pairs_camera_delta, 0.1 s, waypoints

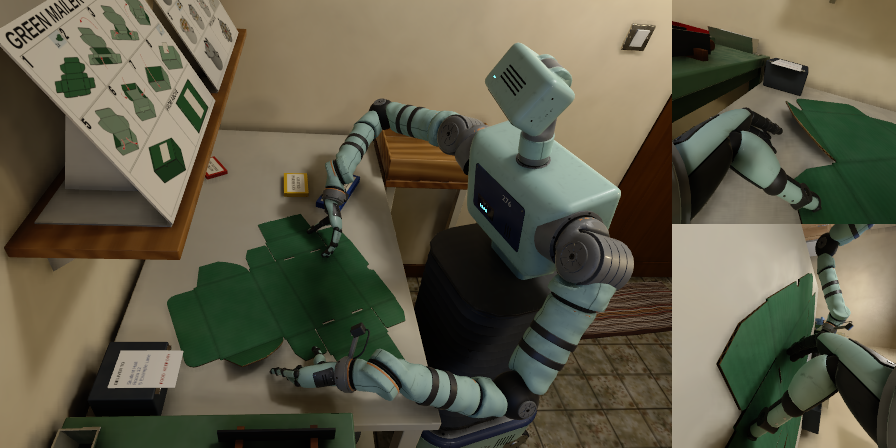R -48 50 1214, -63 75 20, 47 58 -67, 81, tips 11 -12 103, 15 91 102, 4 90 105. L -85 281 925, -51 -7 86, 83 -33 46, 59, tips 13 10 103, 13 -87 104, 5 -37 63. Base. Camera 824, 8 -77 -64

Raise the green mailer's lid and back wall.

R: position x=-1 y=+8 z=+8 rotation rx=+1.1 ry=+0.8 rz=-0.3 grip=-5 thumb thumb_x=+15 thumb_y=+6 thumb_z=+1 index index_x=+18 index_y=-3 index_z=+1 middle middle_x=-1 middle_y=+0 middle_z=+0 | L: position x=-15 y=-13 z=+20 rotation rx=-0.1 ry=+4.9 rz=+3.7 grip=+1 thumb thumb_x=+0 thumb_y=+0 thumb_z=+0 index index_x=+0 index_y=-1 index_z=+0 middle middle_x=+0 middle_y=+0 middle_z=-1 | base forward=-1 left=+0 turn_left=+0.0
